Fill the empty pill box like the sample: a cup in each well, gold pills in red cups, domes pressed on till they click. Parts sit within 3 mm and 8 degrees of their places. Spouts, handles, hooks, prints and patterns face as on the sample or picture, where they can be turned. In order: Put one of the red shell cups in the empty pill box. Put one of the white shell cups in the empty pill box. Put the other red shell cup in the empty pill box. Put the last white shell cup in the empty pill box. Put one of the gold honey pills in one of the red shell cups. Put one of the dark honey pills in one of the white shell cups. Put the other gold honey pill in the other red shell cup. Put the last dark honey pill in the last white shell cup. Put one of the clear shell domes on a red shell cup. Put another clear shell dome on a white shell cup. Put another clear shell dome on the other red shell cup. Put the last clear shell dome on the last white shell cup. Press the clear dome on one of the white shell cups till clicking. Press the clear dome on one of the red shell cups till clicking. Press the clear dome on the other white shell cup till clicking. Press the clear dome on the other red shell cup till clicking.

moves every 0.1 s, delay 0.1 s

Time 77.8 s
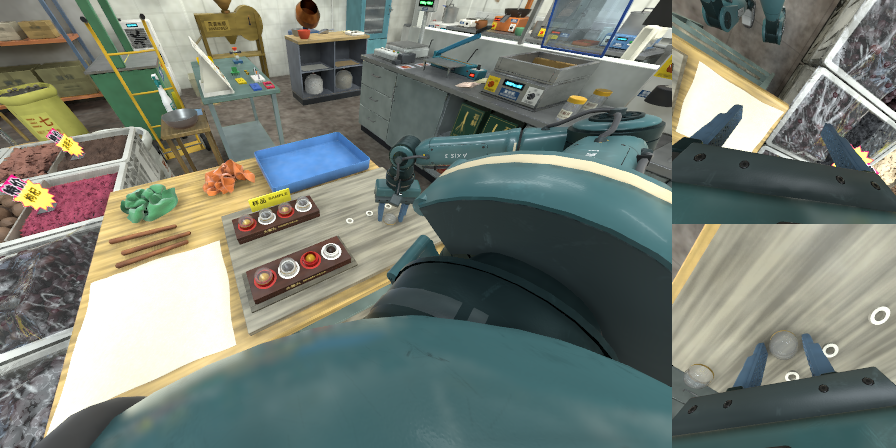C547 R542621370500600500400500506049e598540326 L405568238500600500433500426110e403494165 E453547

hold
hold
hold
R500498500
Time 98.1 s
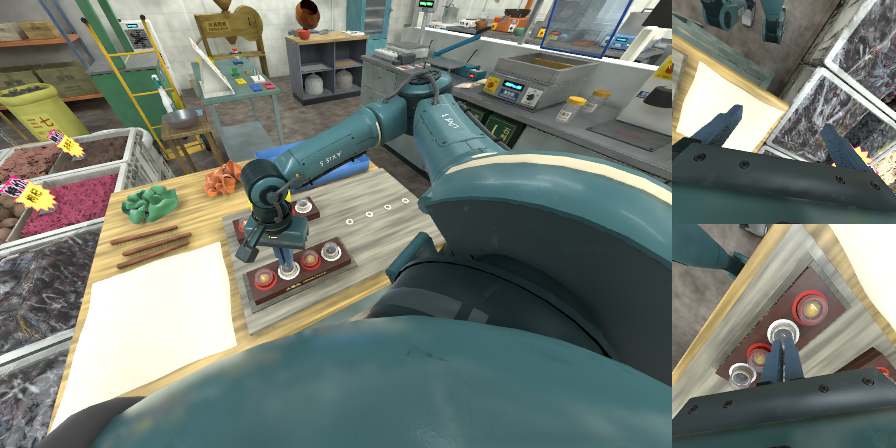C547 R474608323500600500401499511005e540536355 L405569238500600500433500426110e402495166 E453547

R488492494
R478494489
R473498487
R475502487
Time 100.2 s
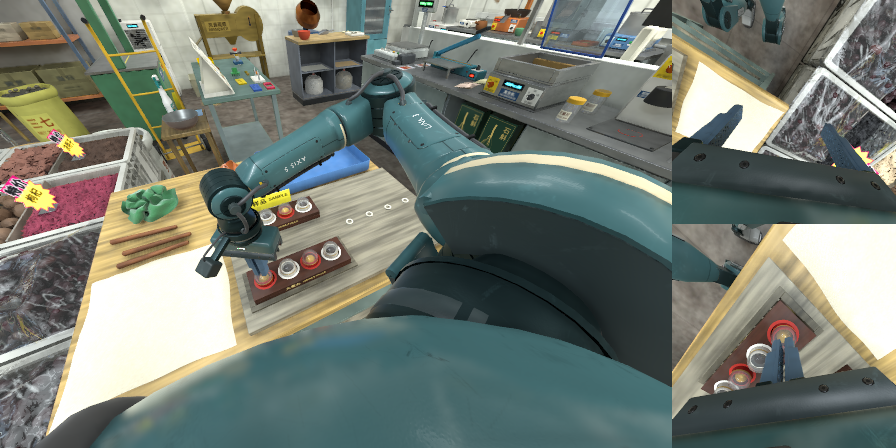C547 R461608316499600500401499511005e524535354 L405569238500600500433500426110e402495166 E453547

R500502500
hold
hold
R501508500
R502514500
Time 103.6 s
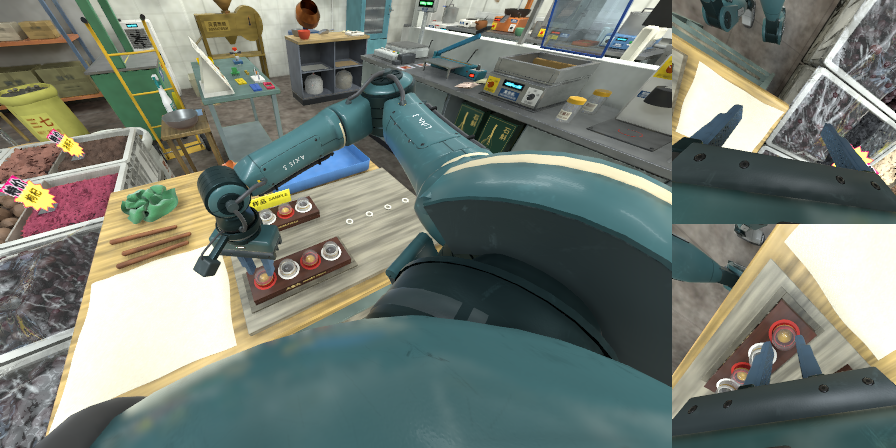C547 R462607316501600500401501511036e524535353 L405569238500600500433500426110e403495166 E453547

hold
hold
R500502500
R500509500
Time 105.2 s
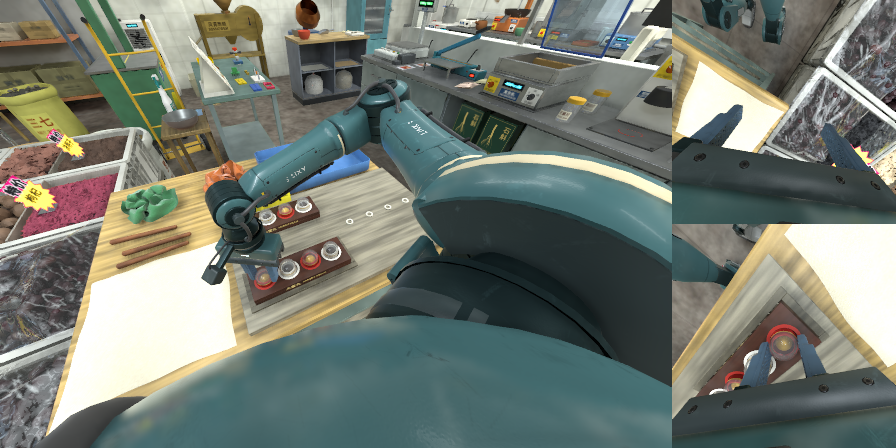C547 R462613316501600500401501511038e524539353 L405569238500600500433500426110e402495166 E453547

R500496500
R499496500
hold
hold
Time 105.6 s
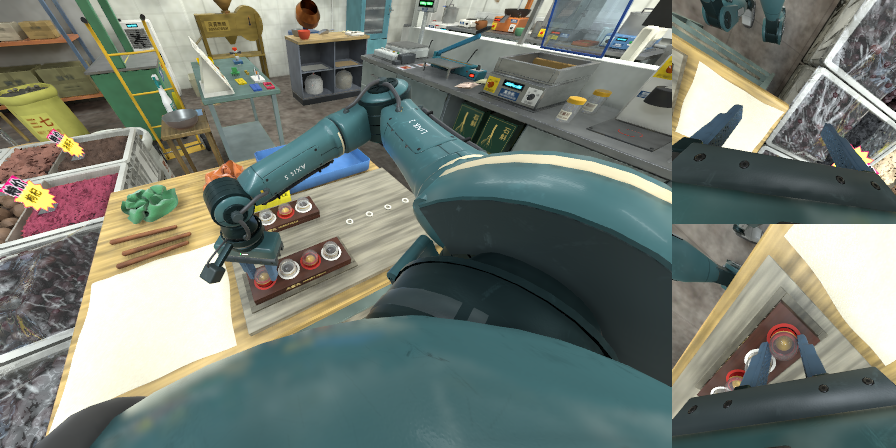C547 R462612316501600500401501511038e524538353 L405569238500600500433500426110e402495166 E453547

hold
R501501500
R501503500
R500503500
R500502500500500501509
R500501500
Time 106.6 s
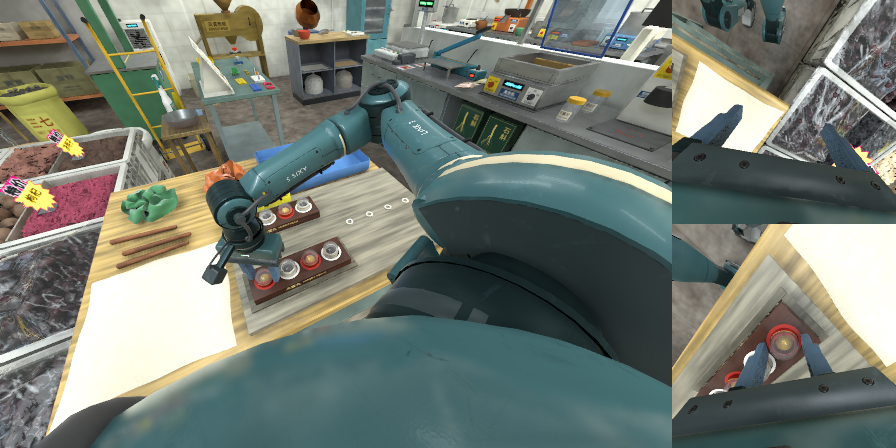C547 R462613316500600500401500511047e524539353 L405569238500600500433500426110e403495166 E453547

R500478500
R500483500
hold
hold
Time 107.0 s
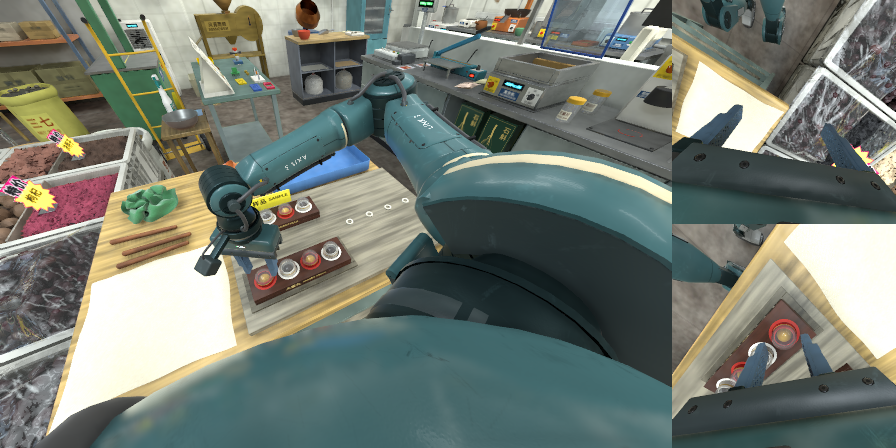C547 R462606316500600500401500511047e525536354 L405569238500600500433500426110e402495166 E453547

hold
hold
R500491500
R500481500500500499513e501487500
R502470500
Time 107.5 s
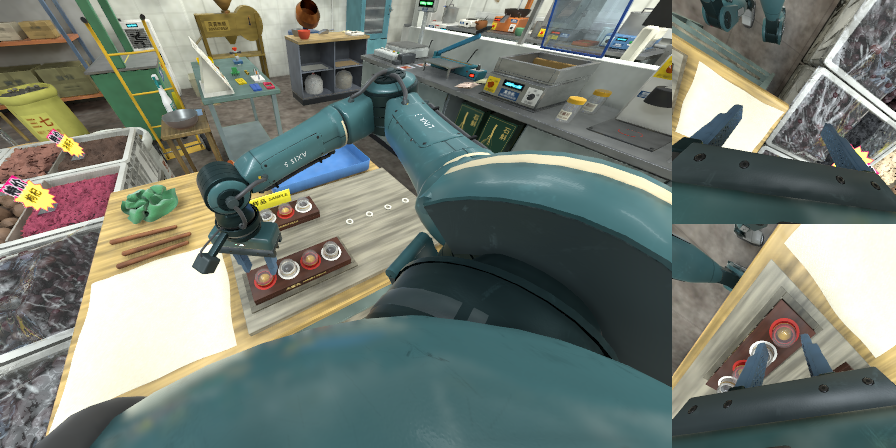C547 R462604316500600500401500511047e525535354 L405569238500600500433500426110e403495165 E453547

R505462499
R510457498
R514457498
R518462497
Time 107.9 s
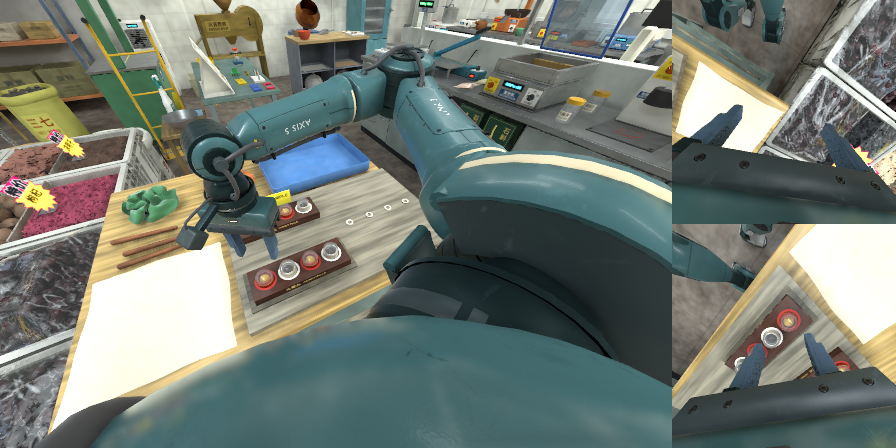C547 R465588315500600500401500511059e529528353 L405570238500600500433500426110e402495166 E453547

R520468497
R518478497500501500500
R513487498
R507494499
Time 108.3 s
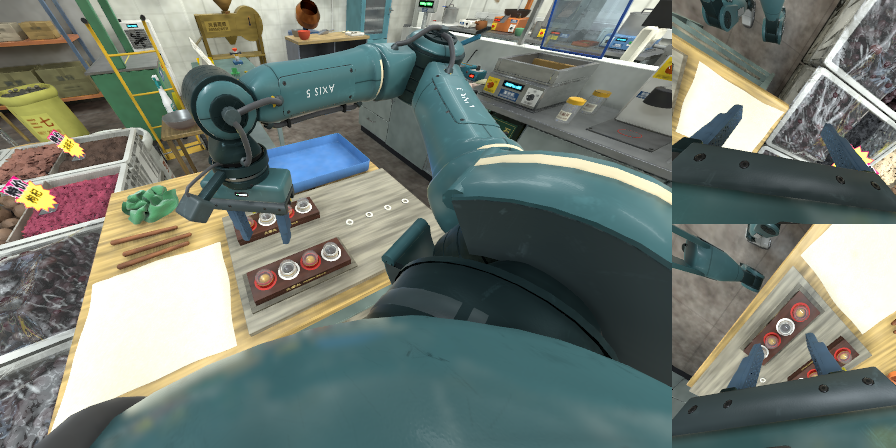C547 R473575314500600500401500511060e537523353 L405570238500600500433500426110e402495166 E453547

hold
hold
hold
hold
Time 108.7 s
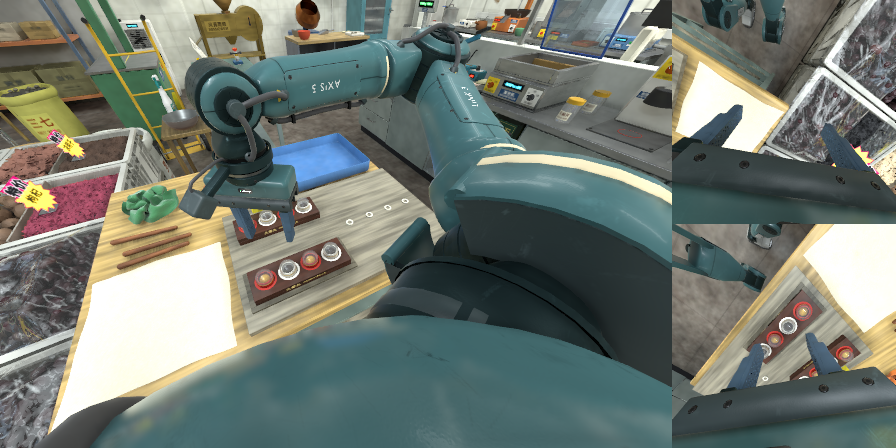C547 R474574314500600500401500512060e538522353 L405570238500600500433500426110e402495166 E453547

hold
hold
hold
hold
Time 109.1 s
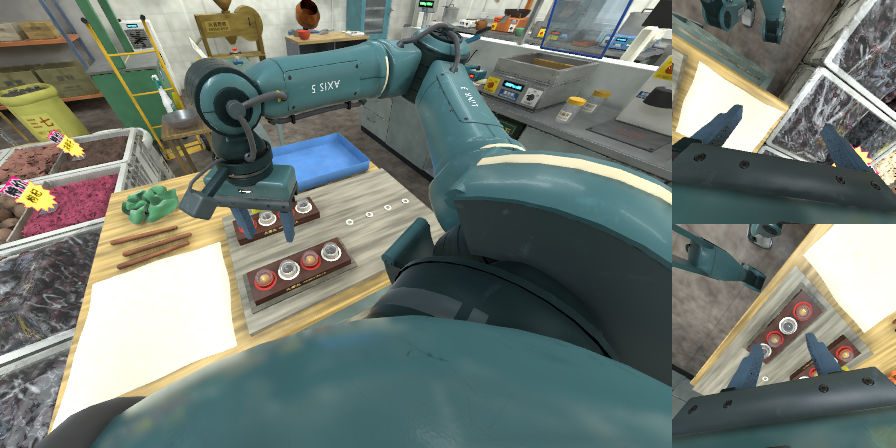C547 R474574314500600500401500512060e538522353 L405570238500600500433500426110e402495166 E453547

done
